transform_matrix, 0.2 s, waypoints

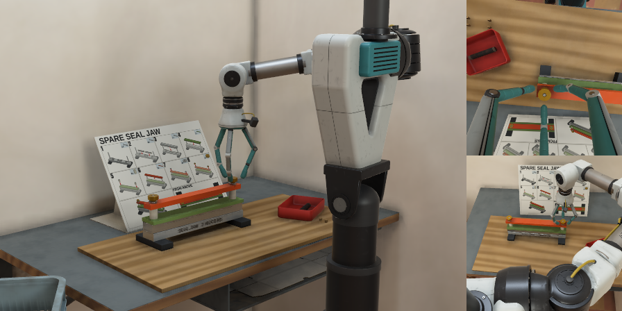R 556 -256 156, 0 0 -100, 54 84 0, 47, tips 0 -30 200, 25 15 200, -26 14 199. Base. Camera -739 1330 674, 62 -76 -22, -77 -63 0
matrix: -0.841 0.541 -0.001 0.556 0.541 0.841 0.001 -0.256 0.001 0.000 -1.000 0.156; gripper: 0.047; thumb: 0.000 -0.030 0.200; index: 0.025 0.015 0.200; middle: -0.026 0.014 0.199
base: 0.000 0.000 0.000

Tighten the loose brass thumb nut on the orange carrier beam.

matrix: -0.841 0.542 0.000 0.553 0.542 0.841 0.001 -0.255 0.001 0.001 -1.000 0.192; gripper: 0.068; thumb: 0.000 -0.041 0.200; index: 0.035 0.021 0.200; middle: -0.036 0.020 0.199
